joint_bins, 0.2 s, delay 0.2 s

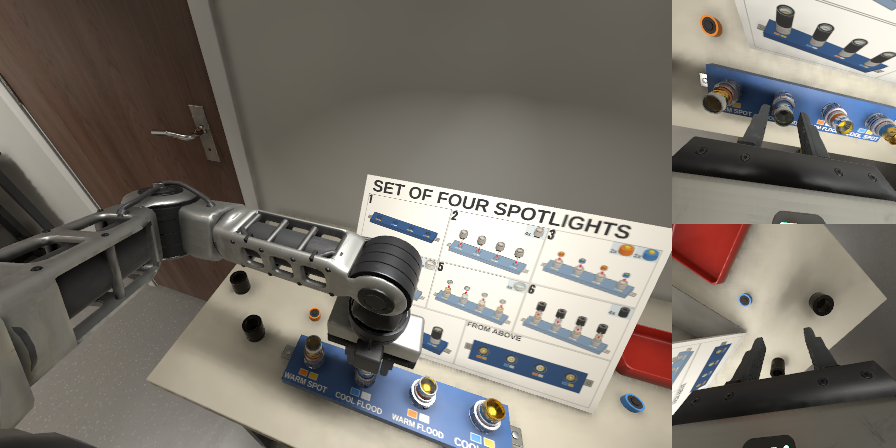R joints 85 98 -98 124 -97 78 -110, 290 -410 112, 0 0 -100, -68 -73 0, 54. L joints 68 20 -88 120 69 -95 95, 292 20 83, 0 0 -100, -6 -100 0, 40. Torso joints 428. Base. Camera 121 22 508, 71 20 -67, 27 -96 0

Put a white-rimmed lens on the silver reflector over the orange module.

128 128 128 128 128 128 128 125 134 132 136 131 138 123 126 92 128 128 128 128
